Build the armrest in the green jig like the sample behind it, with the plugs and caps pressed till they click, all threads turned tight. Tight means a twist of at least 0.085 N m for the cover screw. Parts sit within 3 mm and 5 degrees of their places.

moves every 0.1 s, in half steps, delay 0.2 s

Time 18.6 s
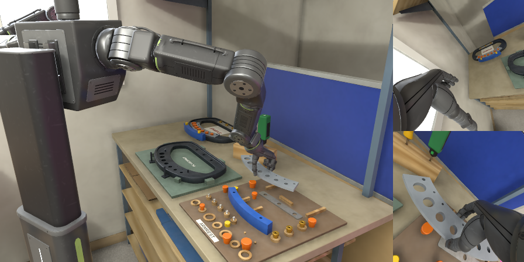C519 R552630507500600500589500546050t513509604i519572605m505572605r492535547l482535543e531533442 L371532606500600501446501416081t513510603i518411604m503410605r489410602l476412586e300520549

R373492579e501532578
R373494579e497536586
R373498579e490542594
R373500579e484544599
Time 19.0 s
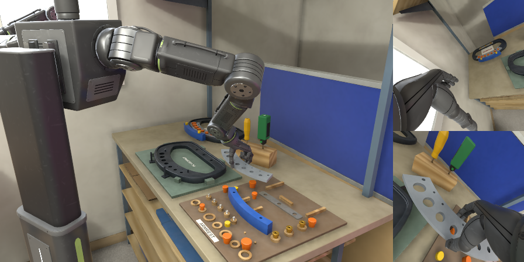C519 R535629518500600500589500546050t513509604i519572605m505572605r492535547l482535543e532537453 L371532606500600501446501416081t513510603i518411604m503410605r489410602l476412586e300520549

R373502579e476546605
R373502577e468546609
R373502579e460544615
R371502579500500502500e453518640
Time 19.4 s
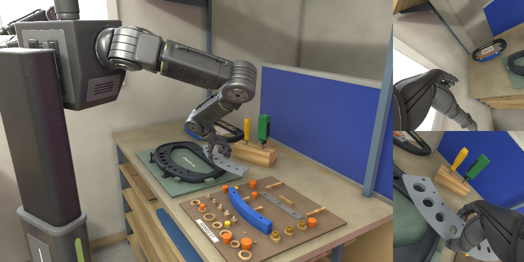C519 R516629530500600500589500546050t513509604i519572605m505572605r492535547l482535543e529544468 L371532606500600501446501416081t513510603i518411604m503410605r489410602l476412586e300520549

R371504579e442486666
R375502579e427464679
R377502577e410462671
R383502574e400474646
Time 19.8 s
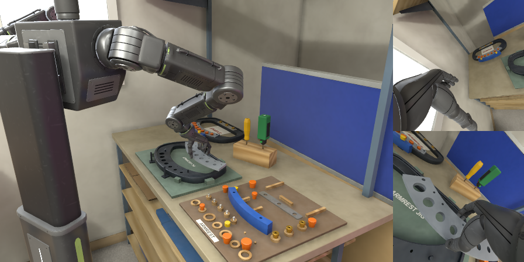C519 R493630544499600500589501546050t513509604i519572605m505572605r492535547l482535543e521545492 L371532606500600501446501416081t513510603i518411604m503410605r489410602l476412586e300520549

R389506570e399486618
R408516557e411506585
R437528538e430522551
R463532521e453526526
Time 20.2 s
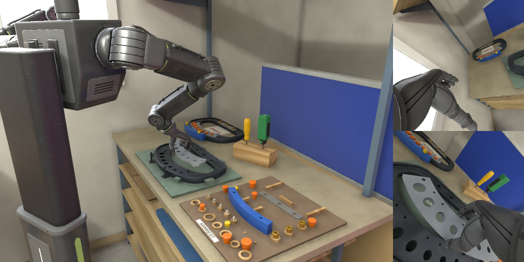C519 R478631554500600500589500546050t513509604i519572605m505572605r492535547l482535543e506542512 L371532606501600500446501416081t513510603i518411604m503410605r489410602l476412586e300520549

hold
hold
hold
hold
